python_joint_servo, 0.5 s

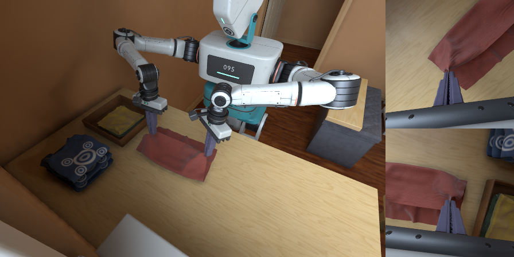R joints 111 47 -103 111 -82 84 -121, 449 -196 83, 12 1 -99, 6 -100 0, 2. L joints 117 26 -108 106 -73 73 -138, 434 62 85, 9 -7 -99, -55 -83 1, 2. Torso joints 207. Base. Camera 874 248 690, -61 -35 -71, -50 87 0
right.servo_j([1.933, 0.821, -1.790, 1.941, -1.427, 1.469, -2.103])
right.gripper.move(0.002)
left.servo_j([2.033, 0.447, -1.886, 1.842, -1.267, 1.279, -2.417])
left.gripper.move(0.002)
torso.move(0.207)
base.move(0.000, 0.000, 0.000)

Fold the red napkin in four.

right.servo_j([1.899, 0.865, -1.807, 2.048, -1.444, 1.452, -2.052])
right.gripper.move(0.005)
left.servo_j([2.015, 0.444, -1.907, 1.956, -1.299, 1.244, -2.345])
left.gripper.move(0.005)
torso.move(0.206)
